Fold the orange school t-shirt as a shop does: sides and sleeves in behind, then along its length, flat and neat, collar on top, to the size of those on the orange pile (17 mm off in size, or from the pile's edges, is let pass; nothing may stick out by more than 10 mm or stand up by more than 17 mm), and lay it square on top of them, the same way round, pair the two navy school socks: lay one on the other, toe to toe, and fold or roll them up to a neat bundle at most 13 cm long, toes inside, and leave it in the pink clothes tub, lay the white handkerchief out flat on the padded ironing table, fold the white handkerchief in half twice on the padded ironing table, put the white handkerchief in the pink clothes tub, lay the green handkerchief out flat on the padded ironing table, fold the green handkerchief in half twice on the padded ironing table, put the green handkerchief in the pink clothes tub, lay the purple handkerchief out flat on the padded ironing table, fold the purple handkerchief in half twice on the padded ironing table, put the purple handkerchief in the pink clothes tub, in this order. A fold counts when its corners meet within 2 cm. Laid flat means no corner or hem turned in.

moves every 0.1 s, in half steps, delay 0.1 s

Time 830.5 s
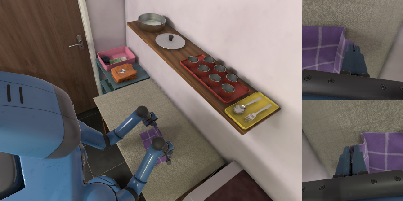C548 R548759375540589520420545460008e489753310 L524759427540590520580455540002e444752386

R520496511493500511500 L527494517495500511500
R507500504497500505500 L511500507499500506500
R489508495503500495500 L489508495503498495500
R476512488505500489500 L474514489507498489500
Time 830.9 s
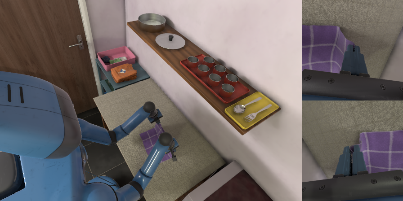C548 R551759376534592517417538458008e492751314 L528759430534592517583462541002e449749389

R473512485505500489500 L470512486507500489500
R472514487505500489500 L472514487505500489500
R476516488505500489500 L476516490505500489500
R478516488505500489500 L478518490507500489500
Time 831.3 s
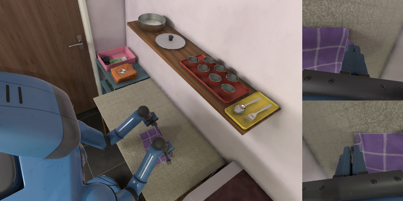C548 R545762374542588521421547460008e485756307 L523762427542588521579453540002e440755384

R478518488505502487500 L478518490507500489500
R476518488507500487500 L476518488505500489500
R477516486507500487500 L476516488505500487500
R476518488505500489500 L478516490507500487500
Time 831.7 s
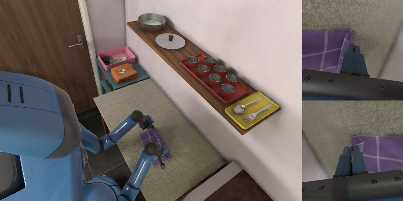C548 R541766371550583525426556463008e478760298 L518766425549584525575445538002e429759379

R476520488505500489500 L480518491507500487500
R478520488505500489500 L480522491507500489500
R478522488505500489500 L478522490505500489500
R478524488505500489500 L478522490505500489500
